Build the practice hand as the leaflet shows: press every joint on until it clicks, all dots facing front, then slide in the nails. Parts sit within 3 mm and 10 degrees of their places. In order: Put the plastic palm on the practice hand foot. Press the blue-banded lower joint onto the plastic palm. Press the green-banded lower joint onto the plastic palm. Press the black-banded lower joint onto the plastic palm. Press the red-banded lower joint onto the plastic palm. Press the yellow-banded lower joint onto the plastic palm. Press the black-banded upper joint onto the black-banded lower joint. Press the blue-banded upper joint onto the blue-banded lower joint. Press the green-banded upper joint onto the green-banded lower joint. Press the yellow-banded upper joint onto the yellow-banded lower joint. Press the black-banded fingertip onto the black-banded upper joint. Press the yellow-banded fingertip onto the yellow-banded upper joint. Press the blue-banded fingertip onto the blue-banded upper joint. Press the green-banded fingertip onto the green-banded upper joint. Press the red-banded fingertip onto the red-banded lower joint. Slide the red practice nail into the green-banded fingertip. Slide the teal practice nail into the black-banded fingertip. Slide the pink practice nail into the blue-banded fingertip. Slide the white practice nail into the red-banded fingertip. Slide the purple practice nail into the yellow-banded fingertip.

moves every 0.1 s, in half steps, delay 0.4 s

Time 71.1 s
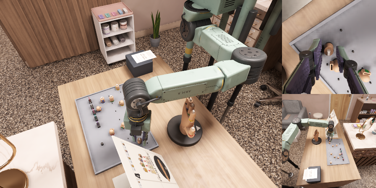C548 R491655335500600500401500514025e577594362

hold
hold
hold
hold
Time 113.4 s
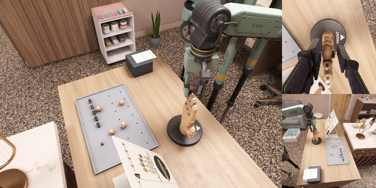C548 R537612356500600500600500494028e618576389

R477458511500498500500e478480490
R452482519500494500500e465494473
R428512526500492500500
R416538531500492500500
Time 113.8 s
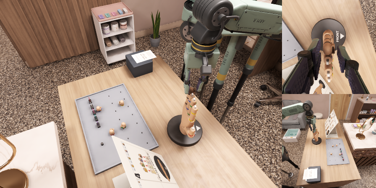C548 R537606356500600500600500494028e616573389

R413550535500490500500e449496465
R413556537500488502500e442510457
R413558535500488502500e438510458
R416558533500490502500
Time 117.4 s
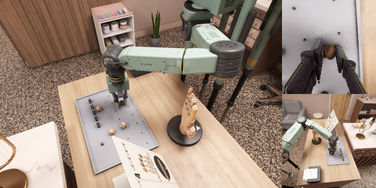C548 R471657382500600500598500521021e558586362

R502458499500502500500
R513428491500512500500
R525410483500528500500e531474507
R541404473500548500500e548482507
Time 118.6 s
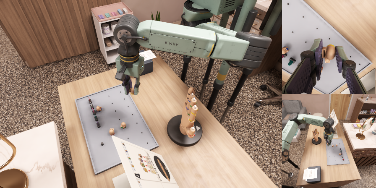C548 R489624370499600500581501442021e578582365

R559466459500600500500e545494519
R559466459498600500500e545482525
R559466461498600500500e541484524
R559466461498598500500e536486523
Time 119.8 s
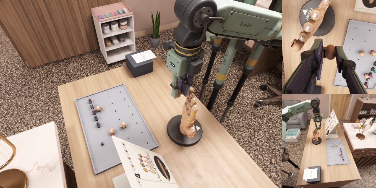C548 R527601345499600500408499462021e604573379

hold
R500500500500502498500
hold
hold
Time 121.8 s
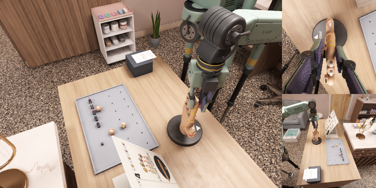C548 R537609338500600500400500502021e611574384

R500498500
R502500500500500502510
R502500500500500500508
R500502500500500500500
hold
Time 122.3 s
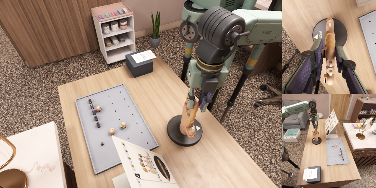C548 R537609338500600500400500502021e611574384

R500500500
R502492500
R500484500
R500472500
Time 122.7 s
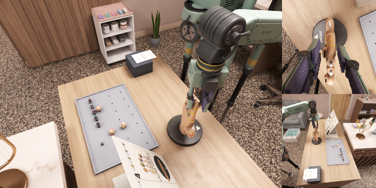C548 R537610338500600500400500502029e611574384

R498460501e489492495
R488454505e481490491
R475454510e473494483
R448478520e464494479
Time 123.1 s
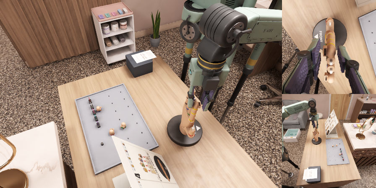C548 R537606338500600500400500502029e610573384

R423506531e457494475
R409530538e453498472
R408542540500498500500
R408548540
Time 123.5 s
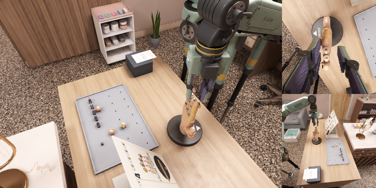C548 R532598340499600500400499502029e605571381

R409548538
R406548539
R408548540
R411548538
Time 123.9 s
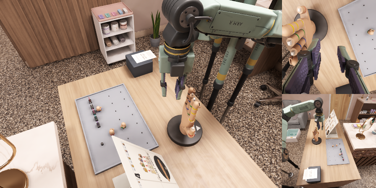C548 R513606348500600500400500501029e595571375

R409550538
R409548538500498502500
R409546538
R409546538
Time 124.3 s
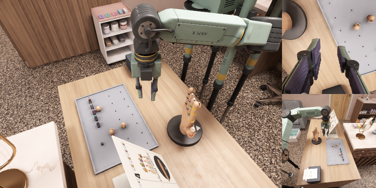C548 R494616356500600500400500501029e581572369

R406548539
R409548538
R409548538
R411548536
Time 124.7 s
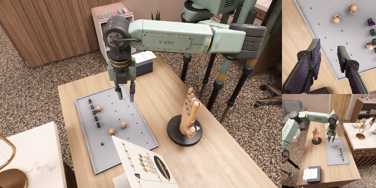C548 R475626364500600500400500501029e565575365

R413546535
R436542528
R457534518500498502500
R480520507
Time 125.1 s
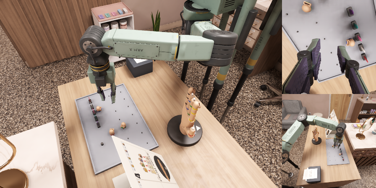C548 R456636372500600500400500501029e546579364

hold
R500502498
R500500500
R500506500
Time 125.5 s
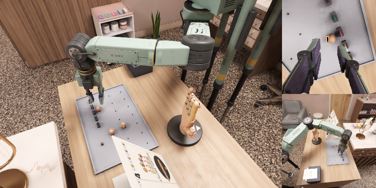C548 R446643376500600500400500500029e536582365

R500530500e496506499
R500556498
R500560498
R500544498
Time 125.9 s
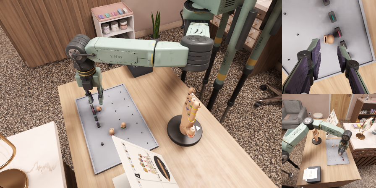C548 R446643376500600500400500500029e536583365

R500526500
R500514500
R500506500
R500502500
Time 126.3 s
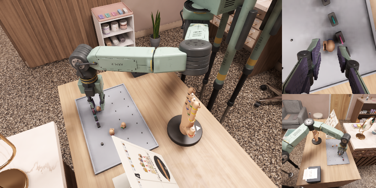C548 R446654375500600500400500500029e536587364

hold
R500500500500498500471
hold
hold
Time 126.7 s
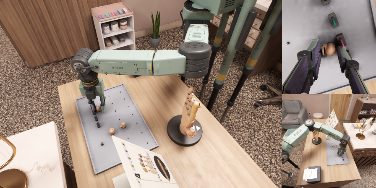C548 R446656376500600500400500500029e536588364

hold
hold
hold
hold
hold
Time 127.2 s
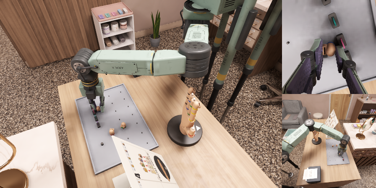C548 R446656376500600500400500499021e536588364

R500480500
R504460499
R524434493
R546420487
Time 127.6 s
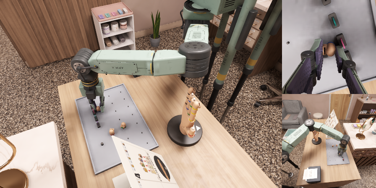C548 R446656376500600500400500499021e536588364

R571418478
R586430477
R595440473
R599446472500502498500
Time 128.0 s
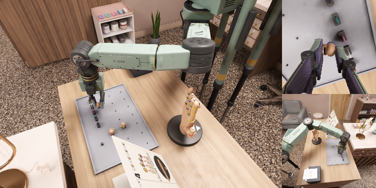C548 R450644374499600500400499499021e541582364

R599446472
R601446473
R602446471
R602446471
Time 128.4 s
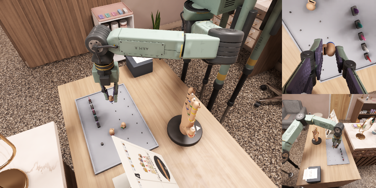C548 R469631369499600499400499499022e560575365

R602446471
R602446471
R602446471
R599448472
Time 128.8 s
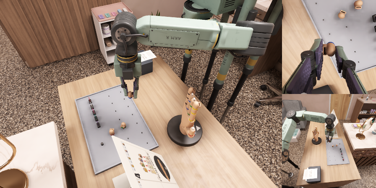C548 R489619364499600499400499500021e579572369

R599446472e569492539
R599446472
R597448472
R593452473
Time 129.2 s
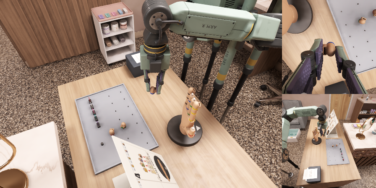C548 R507610359499600499400499500021e592571374

R577468478
R555486484
R529498491500502498500
hold
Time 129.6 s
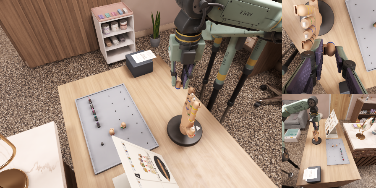C548 R530598353499600500400499500021e608571383

hold
hold
R500516500e505500503
R500534500500498500500e512498511
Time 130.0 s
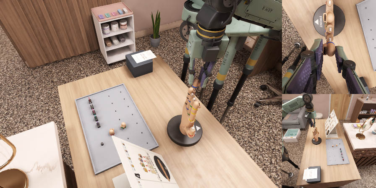C548 R537596351500600500400500501021e612572385

R500542500e514500512
R500536500e511496513
R500528500e508498508
R502522500e507504504
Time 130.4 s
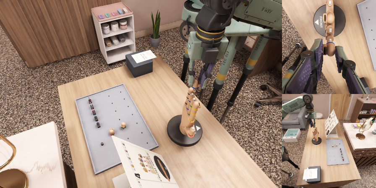C548 R537599351500600500400500500021e613572386

R500522500e506510499
R500524500
R500526500
hold
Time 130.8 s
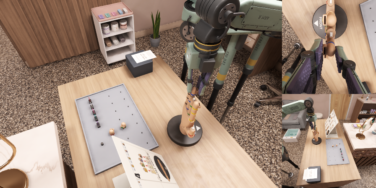C548 R537605351500600500400500500021e615572388

R500506500
R500496500
R500494500
hold
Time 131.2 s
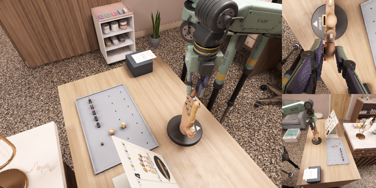C548 R537607351499600499400499500021e615573388

hold
R500498500
R500500500500500500510
R500500500500500500508
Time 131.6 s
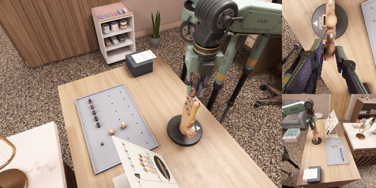C548 R537607351500600500400500500021e615573388

hold
hold
hold
R500494500
R500488500
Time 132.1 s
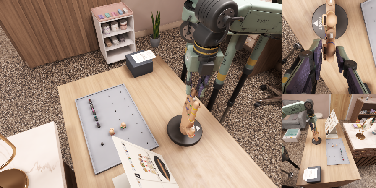C548 R537607351500600500400500500029e615573388

R500478500
R498470500e491496494
R487460501500494500500e479498483
R469460501500486500500e465496473
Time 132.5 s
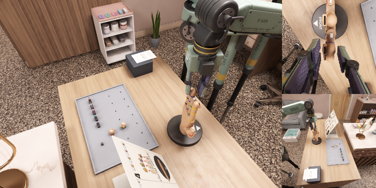C548 R537606351500600500400500500029e615572388

R440486502500472498500e451494466
R413520502500458498500e439500456
R401548503500448500500e436498460
R399558502500442502500e437498464
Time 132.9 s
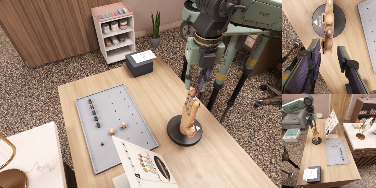C548 R534598351500600500400500495029e611571385

R403560503500440500500e433510461
R401562503500438500500e426520457
R399564502498438501500e424516463
R401564503498440501500e427506472
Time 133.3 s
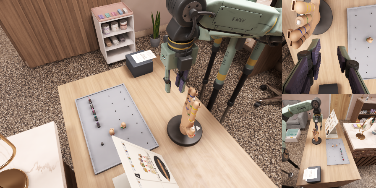C548 R515606351501600500408501462029e598571377

R403566503500442502500e423504477
R407572502500448502500
R415582502500456502500
R427586503498464501500
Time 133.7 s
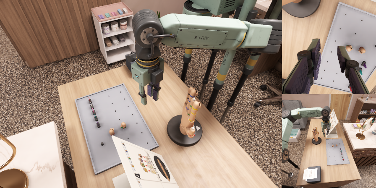C548 R495618352501600500432501426029e582573369

R452576501498478501500
R475562500500488502500
R492534498
R498512500
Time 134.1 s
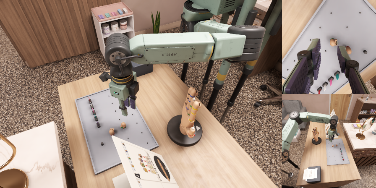C548 R478634352501600500460501409029e566577365

hold
hold
hold
hold
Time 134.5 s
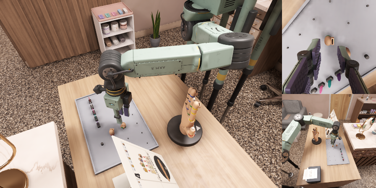C548 R474643352501600500465501406029e564580363

R500520500
R500538498500500502500
R500550500
R500548498
R500542500
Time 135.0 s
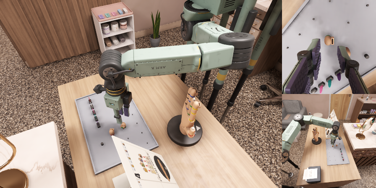C548 R474644352500600500464500407029e564581363

R500536500
R500526502
R500516500
hold
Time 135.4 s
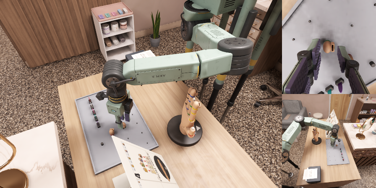C548 R474653352500600500464500407029e564585362

hold
R500500500500500500471
hold
hold
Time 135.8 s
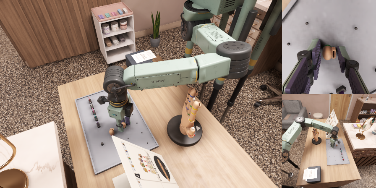C548 R474657352500600500464500407029e564587361

hold
hold
hold
hold
hold
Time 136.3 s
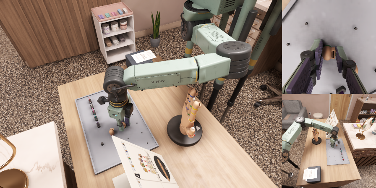C548 R474657352500600500464500407021e564587361

R502482500
R504460499500498500500
R519430496500488500500
R538414495500474500500
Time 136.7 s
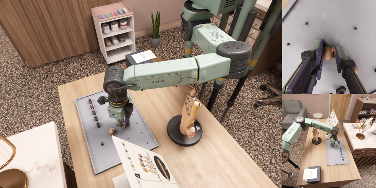C548 R474657352500600500464500407020e564587361

R559410494500456500500
R574416491500442498500e566476518
R583424489502430499500e571480521
R588426486502420499500e574486524
